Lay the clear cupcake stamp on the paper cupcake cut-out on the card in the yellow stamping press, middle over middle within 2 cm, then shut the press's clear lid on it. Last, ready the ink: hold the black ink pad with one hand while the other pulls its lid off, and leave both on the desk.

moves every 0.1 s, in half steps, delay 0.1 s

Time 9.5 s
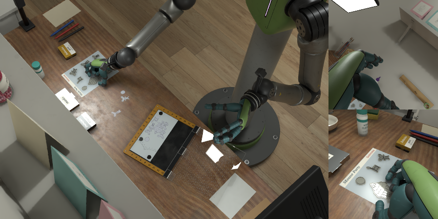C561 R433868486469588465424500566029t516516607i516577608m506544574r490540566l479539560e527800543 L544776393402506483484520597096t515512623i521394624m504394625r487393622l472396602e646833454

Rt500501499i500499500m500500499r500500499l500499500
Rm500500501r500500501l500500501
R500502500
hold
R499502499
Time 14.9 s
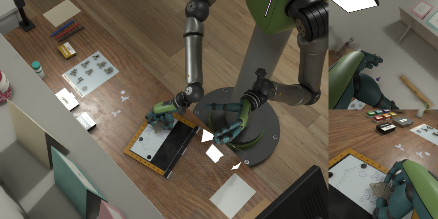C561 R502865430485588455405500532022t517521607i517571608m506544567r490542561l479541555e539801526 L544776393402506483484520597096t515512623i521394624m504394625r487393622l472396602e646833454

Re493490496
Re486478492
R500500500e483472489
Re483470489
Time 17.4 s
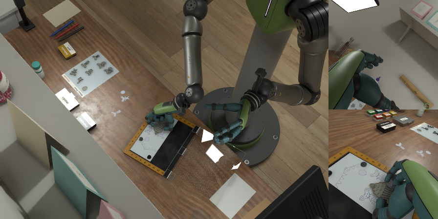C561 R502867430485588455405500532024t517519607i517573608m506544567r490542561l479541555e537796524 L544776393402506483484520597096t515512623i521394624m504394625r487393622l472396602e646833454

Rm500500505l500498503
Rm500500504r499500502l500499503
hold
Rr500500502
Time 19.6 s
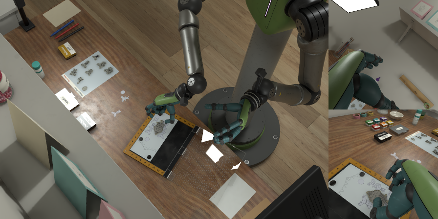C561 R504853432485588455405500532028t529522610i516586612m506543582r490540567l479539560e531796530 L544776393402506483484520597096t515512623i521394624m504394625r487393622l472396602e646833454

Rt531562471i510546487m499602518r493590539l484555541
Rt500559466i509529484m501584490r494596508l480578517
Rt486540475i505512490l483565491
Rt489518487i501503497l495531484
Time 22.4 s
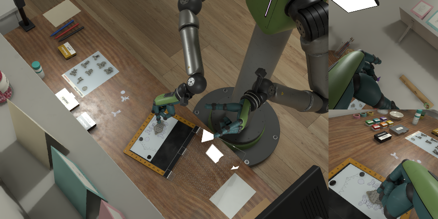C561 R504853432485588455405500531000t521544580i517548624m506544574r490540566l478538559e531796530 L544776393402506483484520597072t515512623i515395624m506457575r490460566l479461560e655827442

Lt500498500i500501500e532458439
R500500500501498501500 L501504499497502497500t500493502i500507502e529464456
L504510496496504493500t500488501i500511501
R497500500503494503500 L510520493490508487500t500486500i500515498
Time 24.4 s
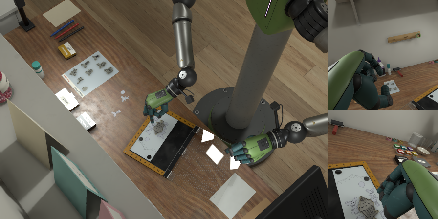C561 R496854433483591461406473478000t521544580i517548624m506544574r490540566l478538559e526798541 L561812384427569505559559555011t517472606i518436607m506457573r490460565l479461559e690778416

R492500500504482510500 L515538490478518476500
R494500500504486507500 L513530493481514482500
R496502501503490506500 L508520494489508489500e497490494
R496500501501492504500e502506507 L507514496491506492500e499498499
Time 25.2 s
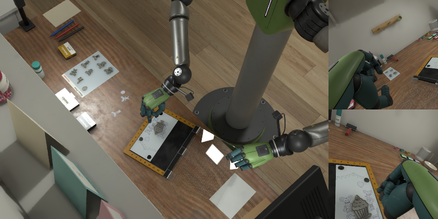C561 R494855433481591463415466461000t521544580i517548624m506544574r490540566l478538559e524798544 L566822381445583500579552533014t517474607i517432608m506457574r490460566l479461560e689770411

R492502500504484507500 L514534494481516479500e497512500
R490502502504482510500 L517540491478518476500e494520503
R490502502506482511500 L518542490477516475500e496524504
R490500502506480511500 L517540491477516475500e494526506
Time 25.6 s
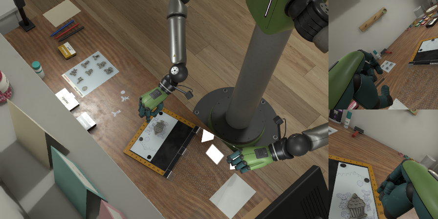C561 R492855434479591464422462449000t521544580i517548624m506544574r490540566l478538559e522797546 L570830379458590493589543516014t517474607i517432608m506457574r490460566l479461560e688773412

R492500500506480508500 L517540491478518476500e493528504
R492502500506482508500 L515542493478518476500e492524503
R490502502506482511500 L514544491480516478500e490522502
R490502502504482510500 L510548490483512483500e487534504
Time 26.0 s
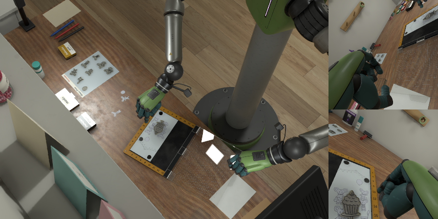C561 R490855433478591465434459437000t521544580i517548624m506544574r490540566l478538559e520794547 L574840377473595481596527497014t517474607i517432608m506457574r490460566l479461560e686778413

R492502503506482508500 L501554490489508489500e482534502
R494500500504484507500 L493560487494504494500
R494500500503488506500 L490560487
R497500500503492503500 L493546490
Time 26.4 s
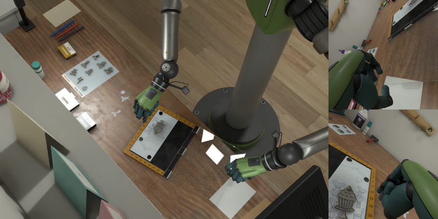C561 R488856434476591465445458428000t521544580i517548624m506544574r490540566l478538559e518791548 L575852374479595476598519491014t517474607i517432608m506457574r490460566l479461560e683785412

R497500500501496501500 L494528494
L497514497
hold
hold
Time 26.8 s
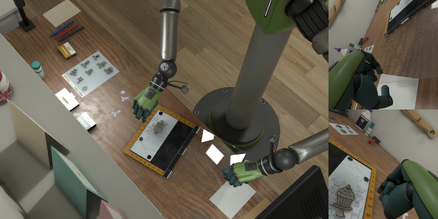C561 R488856434476591466447458426000t521544580i517548624m506544574r490540566l478538559e517790548 L574858373479595476598520491014t517474607i517432608m506457574r490460566l479461560e680788411

hold
R499508499 L501510501
R499516496 L501522504
R498524493 L500532506
R497528494 L502538507
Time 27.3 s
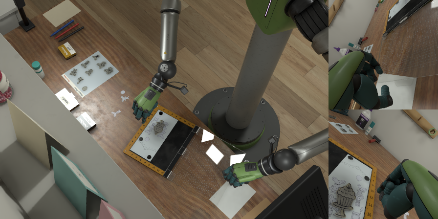C561 R487857433476591466447458426000t521544580i517548624m506544574r490540566l478538559e518791547 L574860373479595476598520491014t517474607i517432608m506457574r490460566l479461560e679789412

R497524497 L501532504e492510500
R499516499 L500522500e493504496
L500510500e496504499
R500502500 L501504501e499502501
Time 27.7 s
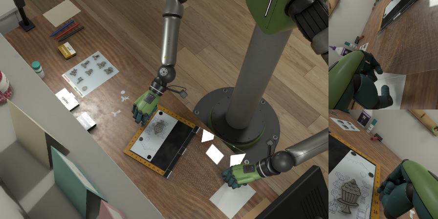C561 R487862433476591466447458426000t521544580i517548624m506544574r490540566l478538559e521795545 L574867374479595476598520490014t517474607i517432608m506457574r490460566l479461560e678792412

hold
hold
hold
R500506500
R500512500
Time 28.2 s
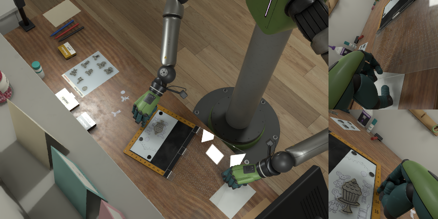C561 R487863433476591466447458426000t521544580i517548624m506544574r490540566l478538559e521795545 L574867374479595476598520491014t517474607i517432608m506457574r490460566l479461560e678792413

R500514500
R500518500
R501522501
R501526501503500500500
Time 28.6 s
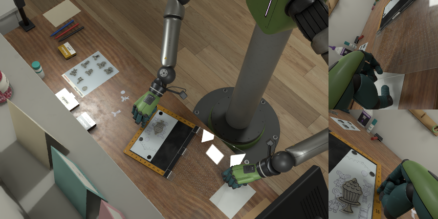C561 R487863432476590465448457426000t521544580i517547624m506544574r490540566l478538559e522796545 L574867374479595476598520491014t517474607i517432608m506457574r490460566l479461560e678792413

R501528501i500501500
hold
R501530501i500502501
hold
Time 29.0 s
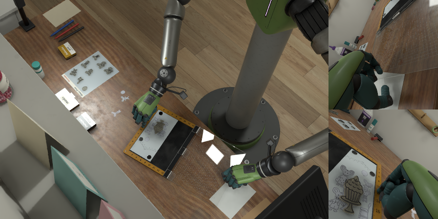C561 R487864432475590465448457426000t521544580i517546624m506544574r490540566l478538559e523796545 L574867374479595476598520491014t517474607i517432608m506457574r490460566l479461560e678792413

hold
Ri499503501
L499504499
L497508497
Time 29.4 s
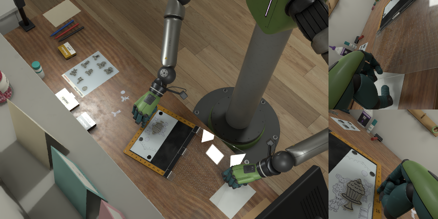C561 R487863432475590465448457426000t521544580i517547624m506544574r490540566l478538559e523796545 L575867374479595476598520491014t517474607i517432608m506457574r490460566l479461560e678792413

L497510497
L499510499
L499512499
L499512499
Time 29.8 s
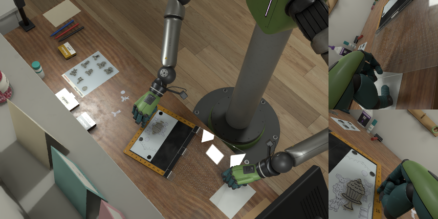C561 R487863432475590465448457426000t521544580i517548624m506544574r490540566l478538559e523796545 L574869374479595476598520490014t517474607i517432608m506457574r490460566l479461560e677793413

L499512499
L499512499
L499500499
Lt501502501
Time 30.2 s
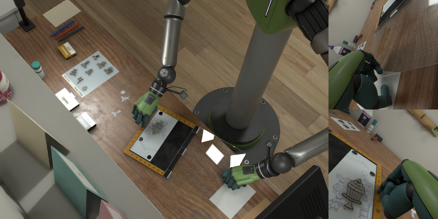C561 R487863433475590465448457426000t521544580i517548625m506544574r490540566l478538559e523797545 L574870374479595476598520491013t516473605i517432608m506457574r490460566l479461560e677794413

hold
Lt500501500
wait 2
L497502500
Ri500503501 L494502503
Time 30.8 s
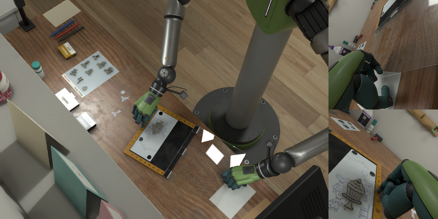C561 R487863432475590465448457426000t521544580i517548624m506544574r490540566l478538559e523797545 L574869374479595476598520491015t517475606i517432608m506457574r490460566l479461560e677793413

L492502503
L492502503t500499500
L490502504
L489502503
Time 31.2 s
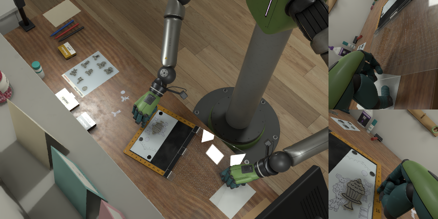C561 R487863433475590465448457426000t521544580i517548625m506544574r490540566l478538559e523797545 L573869375479595476598520490015t517474606i517432608m506457574r490460566l479461560e676794413

L490502502
Ri499503501 L500502497t501499500
hold
hold
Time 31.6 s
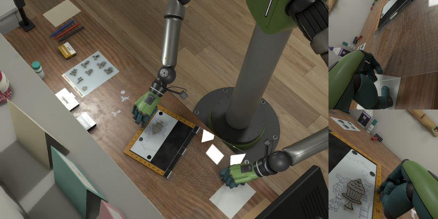C561 R487863432475590465448457426000t521544580i517548625m506544574r490540566l478538559e523797545 L573869375479595476598520490015t517475607i517432608m506457574r490460566l479461560e676794413

Lt501499499
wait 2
L496504501
L492506503
L490504504
R500530500 L487502504
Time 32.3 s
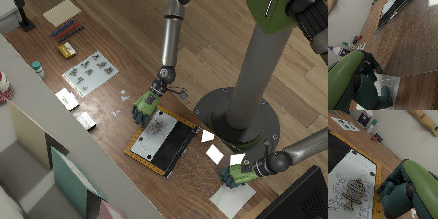C561 R487863433475590465448457426000t521544580i517548625m506544574r490540566l478538559e523797545 L573869375479595476598520491015t516475606i517432608m506457574r490460566l479461560e676794413

L487494504t502498499
L490484504499500499500t503497499
L490472504494500497500t503496498
L490460504490502496500t504495497
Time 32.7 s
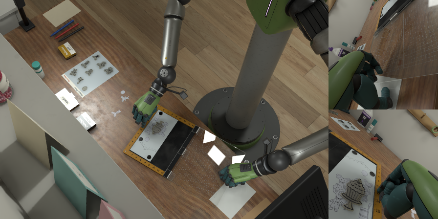C561 R487863432475590465448457426000t521544580i517548625m506544574r490540566l478538559e523797545 L572868376480595475598518490018t515477608i517432608m506457574r490460566l479461560e676793412

L487448507486502492500t504494496
L486444509483500489500t504493496
L487464507489500495500t504492495
L490486504496500499500t505492495
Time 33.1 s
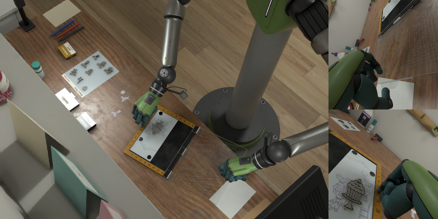C561 R487863432475590465448457426000t521544580i517548625m506544574r490540566l478538559e523797545 L571858376485593466598511487018t515478608i517432608m506457574r490460566l479461560e678794415

Lt505491495
hold
L490496504500498500500t505491496
L485474510493500496500t505490495
